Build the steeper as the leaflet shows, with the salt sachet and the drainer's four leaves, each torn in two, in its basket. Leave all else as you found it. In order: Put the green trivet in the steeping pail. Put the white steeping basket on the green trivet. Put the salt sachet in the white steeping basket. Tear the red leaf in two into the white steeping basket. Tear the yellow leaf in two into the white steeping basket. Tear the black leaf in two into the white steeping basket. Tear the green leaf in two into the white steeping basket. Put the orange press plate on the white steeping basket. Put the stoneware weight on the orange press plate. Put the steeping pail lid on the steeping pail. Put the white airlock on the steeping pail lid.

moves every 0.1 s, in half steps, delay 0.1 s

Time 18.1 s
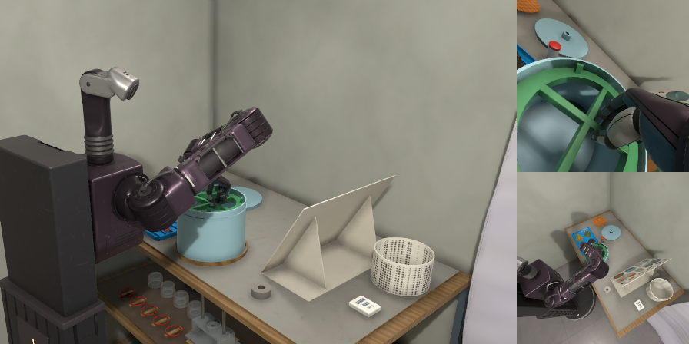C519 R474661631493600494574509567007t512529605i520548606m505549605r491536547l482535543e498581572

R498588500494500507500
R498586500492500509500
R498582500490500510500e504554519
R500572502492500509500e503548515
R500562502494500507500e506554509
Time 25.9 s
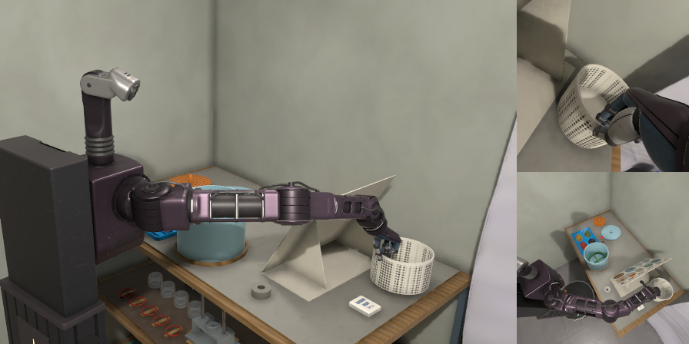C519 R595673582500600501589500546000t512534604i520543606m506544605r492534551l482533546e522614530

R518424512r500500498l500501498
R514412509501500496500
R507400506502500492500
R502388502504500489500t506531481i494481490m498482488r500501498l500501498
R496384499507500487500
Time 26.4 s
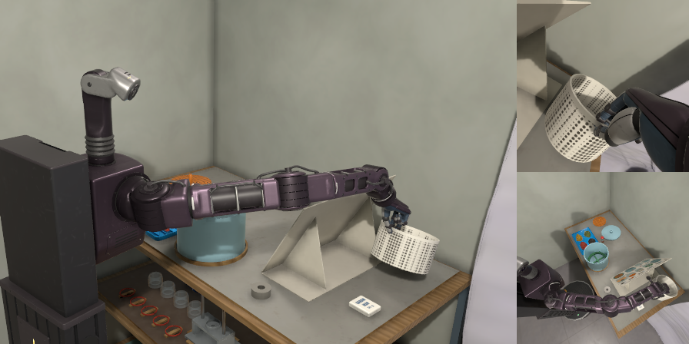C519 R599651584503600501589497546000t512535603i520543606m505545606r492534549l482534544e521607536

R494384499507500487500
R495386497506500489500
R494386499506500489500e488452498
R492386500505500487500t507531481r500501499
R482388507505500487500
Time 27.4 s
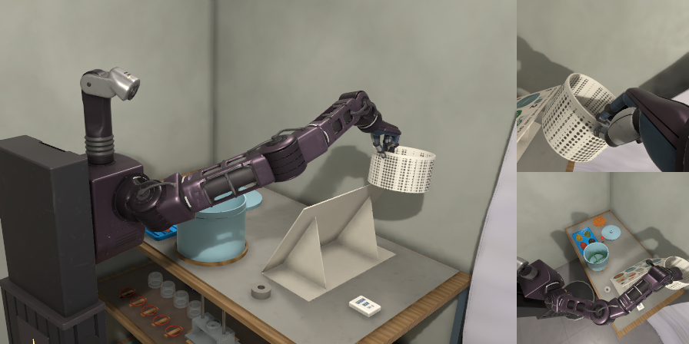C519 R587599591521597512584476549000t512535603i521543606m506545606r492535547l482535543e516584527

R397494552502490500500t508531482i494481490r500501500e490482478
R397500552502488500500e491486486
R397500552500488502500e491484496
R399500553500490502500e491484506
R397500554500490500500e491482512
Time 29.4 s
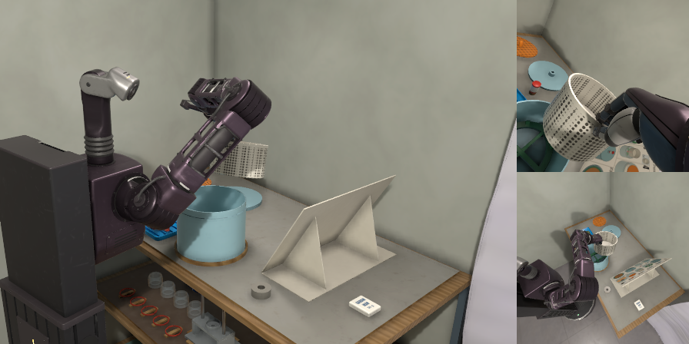C519 R479608624506600506560492580000t512534604i520543606m505545606r492536547l482535543e495559542

R413522486490490508500
R433516490492492507500
R462508496t509531483
R486502499498498502500
hold
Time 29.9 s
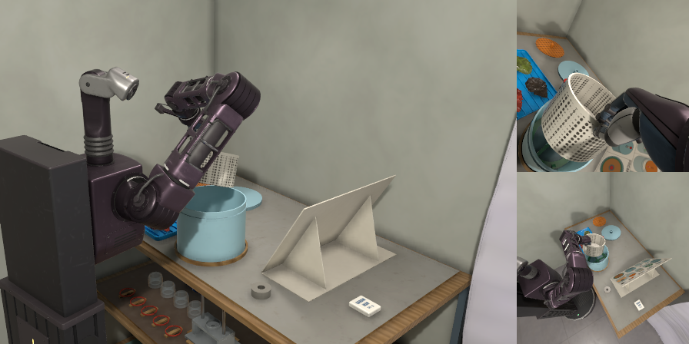C519 R462612621500600500554500584000t512534604i520542606m505545606r492536547l482535543e489556548

hold
hold
hold
hold
R497500504
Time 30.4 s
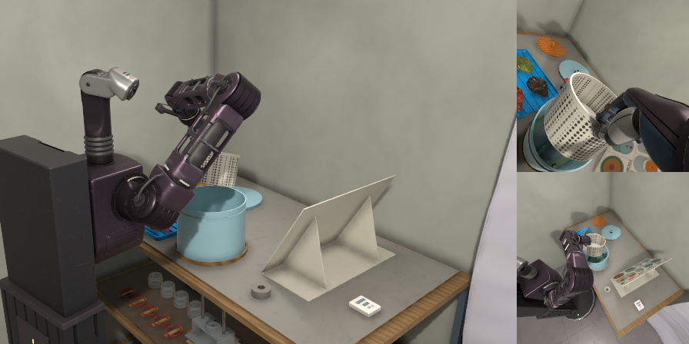C519 R462612621500600499554501584000t513534604i520542606m505544605r492536547l482535543e489556548

hold
hold
R496498499502500498500
hold
R500510498
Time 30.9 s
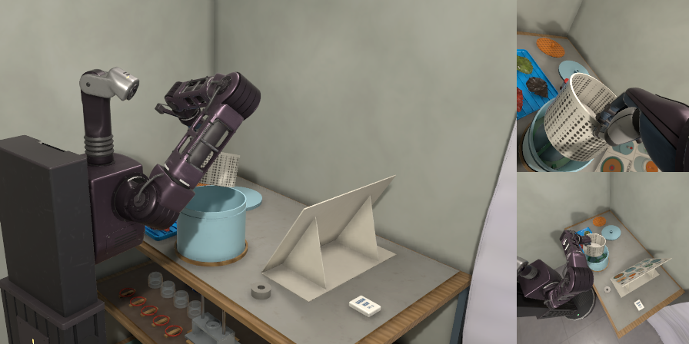C519 R462612621500600500554500584000t513534604i520542606m505544605r492536547l482535543e489556548

R505532497
R507558495t509531482i493479488m498481486
R502576498e508514522
R498584500e506518532
R496586501e506524540
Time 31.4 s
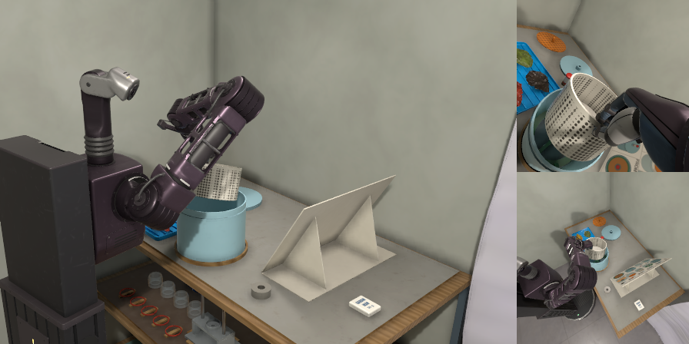C519 R463625621500600500554500584000t513534604i520542606m505544605r492536547l482535543e491558551

R498588502e509530545
R498588500e508534549
R498584500e508538549
R498580500500500500500e509542547
R496568499498500502500e508540539
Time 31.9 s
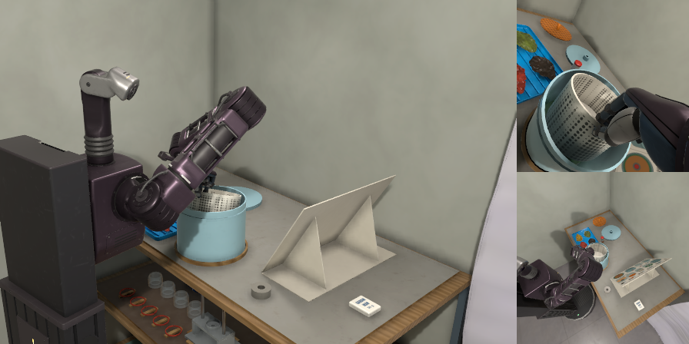C519 R463648621500600500554500584000t513534604i520542606m505544605r492536547l482535543e493566563

R495550497493500505500e507530526
R495534495488500508500
R495530495486500507500
R495528495486500509500
R495528495483500513500
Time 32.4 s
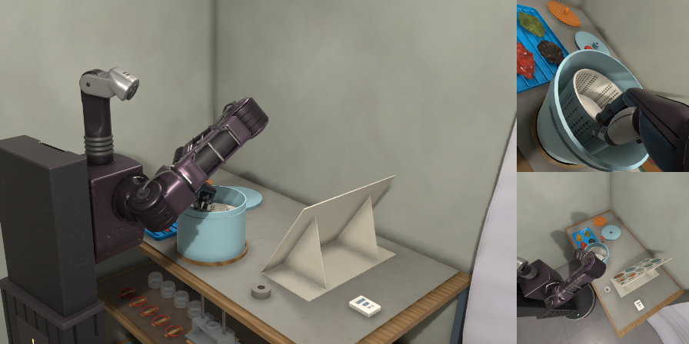C519 R462660620495599491553510584000t513534604i520542605m505544605r492536547l482535543e495574570

R495528495481500512500m498483488
R495530495479500512500
R495530495481500510500
R495528495484500509500m498485490
R495522497488500508500
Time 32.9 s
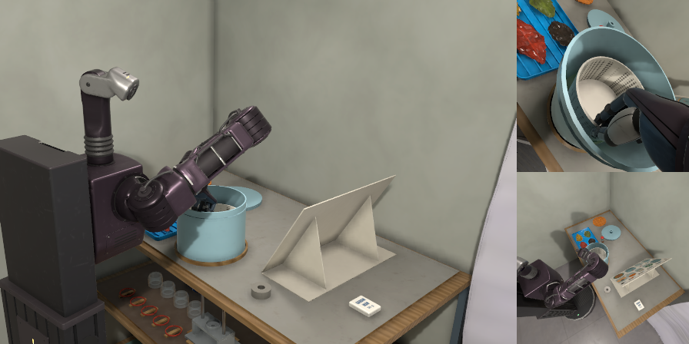C519 R461668618484596475551530581000t513532605i520541605m505542603r492536547l482535543e498580572

hold
Rt507535481i494482490m498486492
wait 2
Rt504519493i497491496m499493496
R498500500t500501500i500501500m500500499
R498498500t500498500i500502500m500503500
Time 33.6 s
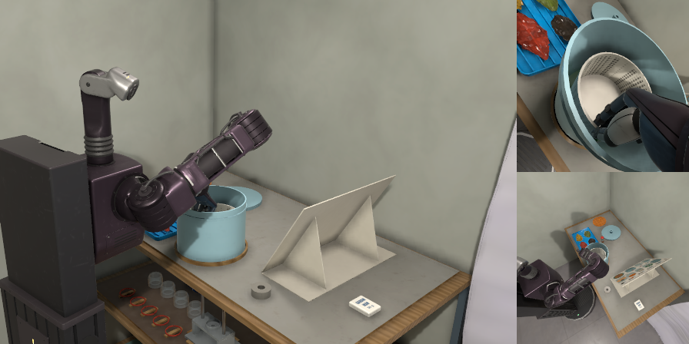C519 R461670617482594472550533580000t514530605i519541605m506541604r492536547l482535543e498582573

R498496500t500496500i501507501m500505500
Rt500493499i501511500m500510501r500500501l500500501
R498492500i500512500r500497503l500498504
R498478502t500498499i500507499r500498505l500499503e493480492
R499458506503500496500i500503500m500503501r500499503l501498505
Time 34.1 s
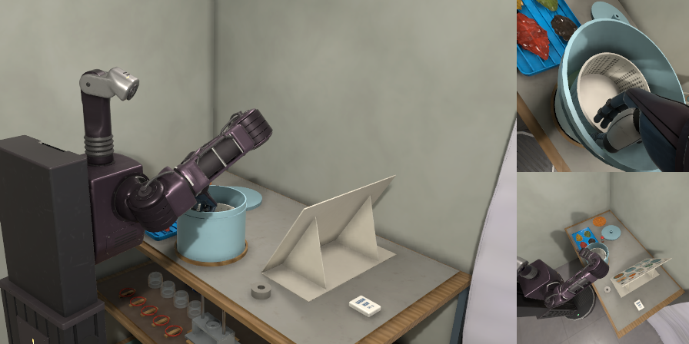C519 R461669617482594471550534579017t513523605i520553605m506551604r492535549l482534545e498582573

R507432516512500490500t500502500r500500502
R513416525524500485500r500500502l500499503
R516416530528500483500
R513430527524500485500r500500502l500500501
R508460518514500491500l500500501
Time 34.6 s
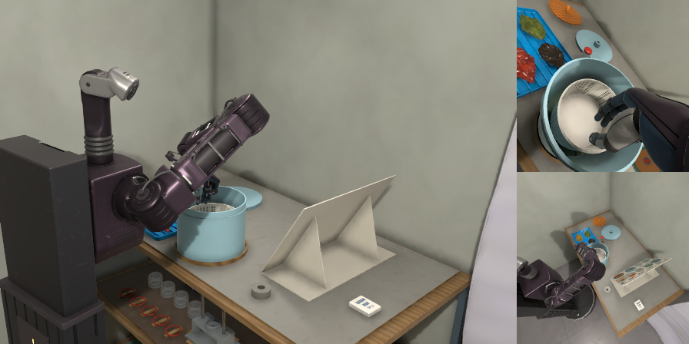C519 R464651623491599487553516583017t513524605i520554605m506553605r492534553l482533549e496571566

R502484509r500500502
Re494492499
hold
hold
hold
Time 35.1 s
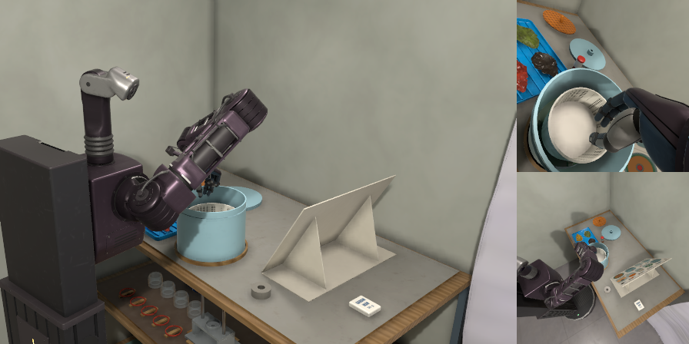C519 R465647625494599491553511584017t513525605i520554605m506553605r492534555l482533550e494568564

hold
hold
R498502500
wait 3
R528490485500502498500t499488500i500512500m500512500
R561478472501504496500t499477500i500523500m500524500
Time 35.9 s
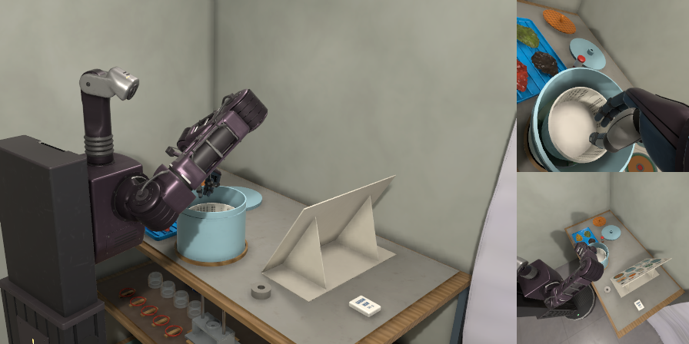C519 R466647624494599491553511584017t513524605i520554605m506553605r492534555l482533550e494568564

R586470461503506496500t500468499i499529500m500532500
R595466456502506498500
R599466455502508498500e551526400
R597466457503508496500i500505499e549536404
R599466457503508496500e544546405
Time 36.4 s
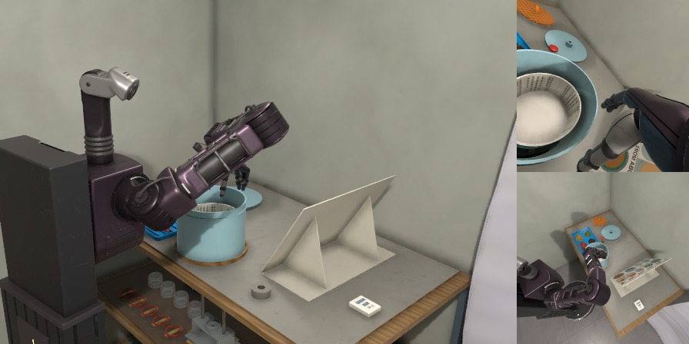C519 R489640614495600494558508581081t513491604i520585605m506587605r492534555l482533550e506570543

R599466455503506496500e533544411
R599466455503506496500
R599466455501508494500
R599466455501508494500
R599466457503508496500
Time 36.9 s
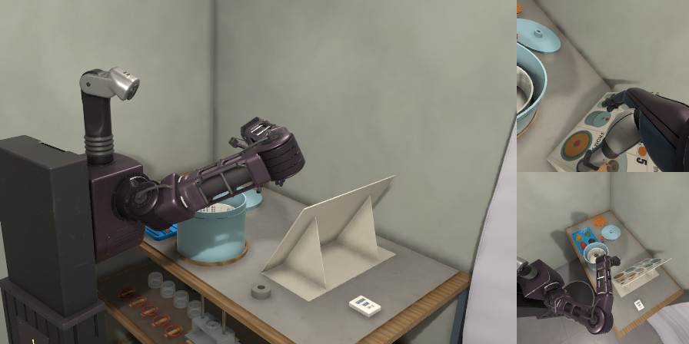C519 R516631602498600496564504577081t513491604i520587605m506587605r492534555l482533550e514581520

R599466457503508496500e500524451
R599466455503508496500e498518461
R597466455503508496500
R599468455503506496500
R598482453501506496500
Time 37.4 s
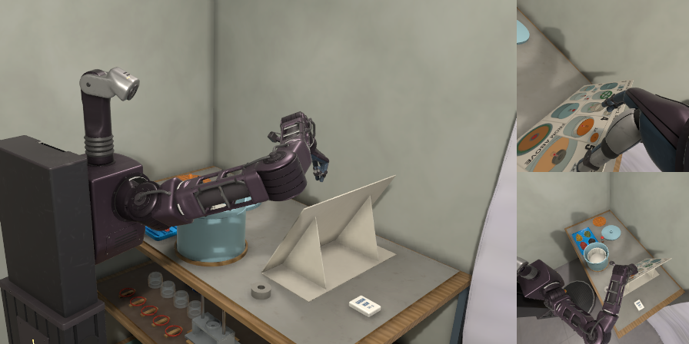C519 R543622590499600500568501573081t513491604i520587605m506587605r492534555l482533550e514588508

R595500448501508494500
R583530446503508496500
R571556445503506496500
R554580446501504496500e503560466
R539592451501504496500
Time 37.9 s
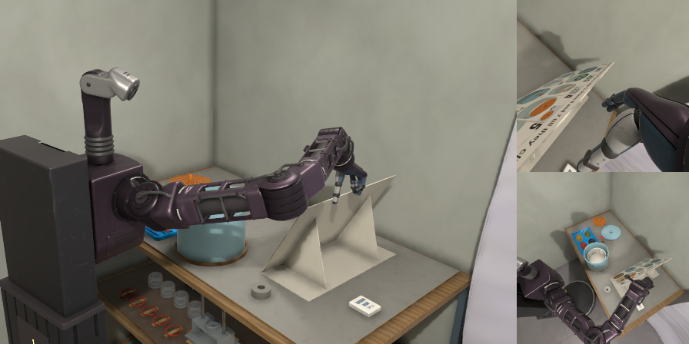C519 R565629576502600502572497569081t513491604i520587605m506587605r492534555l482533550e515596503

R528600455500504498500
R525600456502504498500
R524602454
R526602454500504498500
R526600454
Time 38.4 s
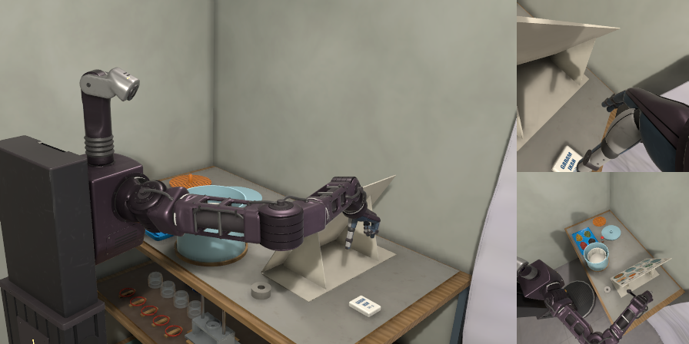C519 R573656564503600503574496567081t513491604i520587605m506587605r492534555l482533550e514609494

R523596458502502498500
R520584463502502498500
R516562473
R507532485
hold
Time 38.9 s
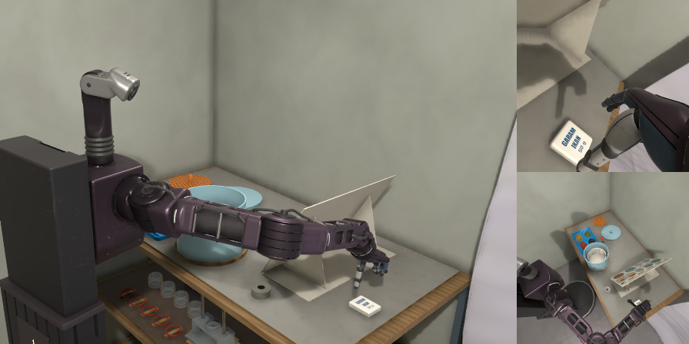C519 R579677554504600503575495565081t513491604i520587605m506587605r492534555l482533550e514615493

R498500500
hold
hold
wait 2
R495496503
hold
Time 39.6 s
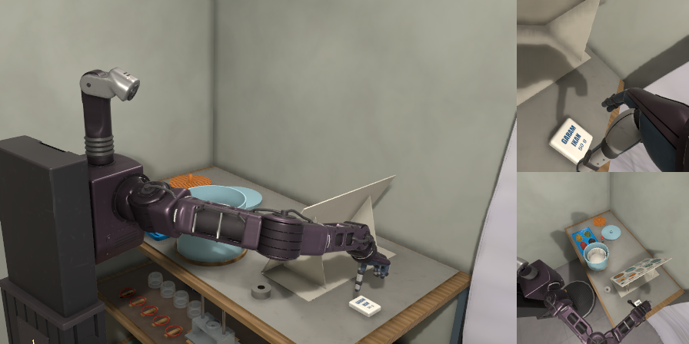C519 R580677554504600503575495565081t513491604i520587605m506587605r492534555l482533550e514615493

hold
hold
R495524503500502500500t500508501i500494501m500495500
R493550503
R493564503i500494500
R495560503t500504500i500496500m500495500
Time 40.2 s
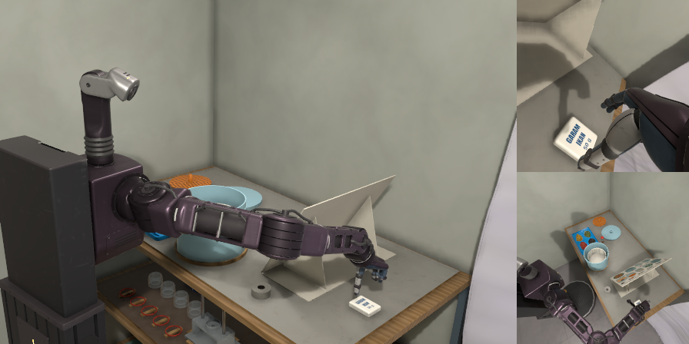C519 R579682554504600503576495565074t513497605i520583606m506584605r492534555l482533550e515615495

R496554501t500504500i500497500m500495500
R496544501t500504500i500496500m500495500
R498524502t500504500i500496500m500495500
Rt500504500m500495500
Rt500504500i500496500m500495500
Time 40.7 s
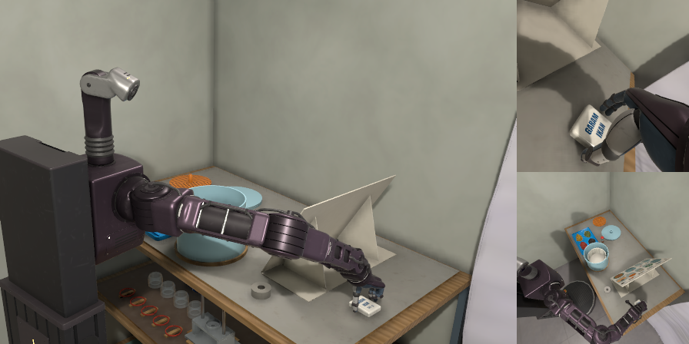C519 R579695555504600503576495565061t513503605i520576606m506577605r492534555l482533550e517618500

R496498501t500504500i500496500m500495500
Rt500504500i500496500m500495500
Rt500504500i500496500m500495500
Rt500499500i500496500m499500500
Rt500501500i500501500m500499500
Rt500506500i500499500m500497500
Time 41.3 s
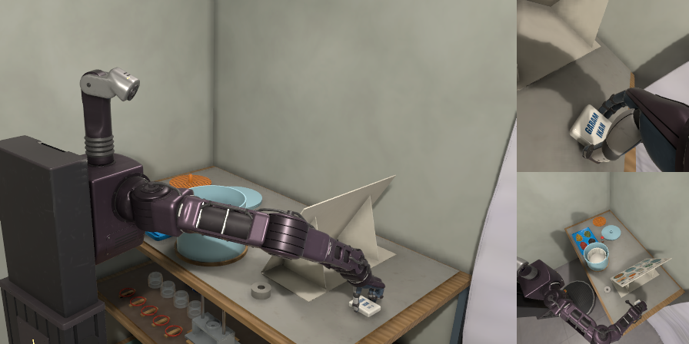C519 R579695555504600503576495565053t513505605i520571606m505571605r492534555l482533550e517618500

Rt500512500i500497500m500495499r500500498l501501498
Rt500513499i500495500m500494499
Rr500500497
Rt500512499i500494500m500493499l500500498
R498496502m500492499r500500498
R496476501r500500498l500500498
R495452505
R489426514t501511499r500500498l501501498
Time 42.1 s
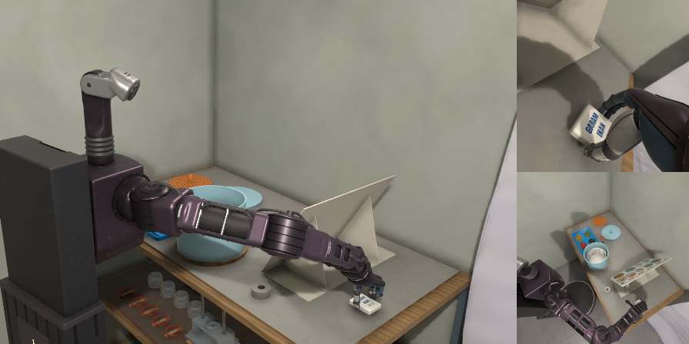C519 R579692555504600503576495565049t513508605i520570606m506570605r492534551l482533546e517618499

R483408525
R479398534r500500498l500500498e492494480
R478396538
R477396540
R477396542m499494499r499501499l500501499
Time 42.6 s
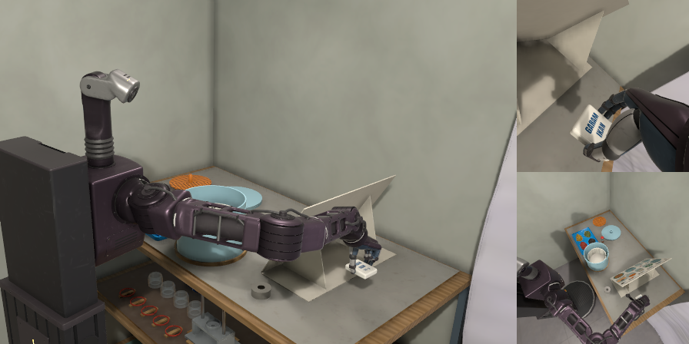C519 R574668562504600503576495565049t513508605i520570606m506569605r492534548l482534544e514615493

R477396542
R477394540
R477394540
R475396540i499495499r500501499
R473398543
